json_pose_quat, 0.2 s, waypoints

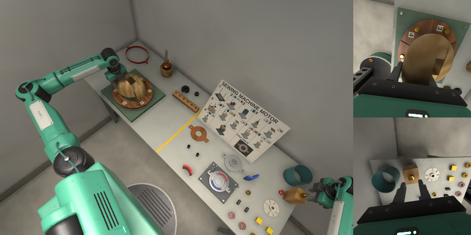R 702 -510 174, 0 0 -100, -99 -15 0, 34. L 474 586 166, 0 0 -100, 100 0 0, 52. Base. Camera 204 -102 1015, 36 31 -88, 70 -71 4
{"right": {"position": [0.702, -0.510, 0.174], "rotation": [0.001, -0.758, 0.652, 0.000], "gripper": 0.034}, "left": {"position": [0.474, 0.586, 0.166], "rotation": [0.001, 0.708, 0.707, 0.000], "gripper": 0.052}, "base": [0.000, 0.000, 0.000]}

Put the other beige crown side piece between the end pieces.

{"right": {"rotation": [0.002, -0.758, 0.652, 0.000]}, "left": {"position": [0.474, 0.585, 0.129], "rotation": [0.002, 0.708, 0.706, 0.001], "gripper": 0.042}, "base": [0.000, 0.000, -0.001]}
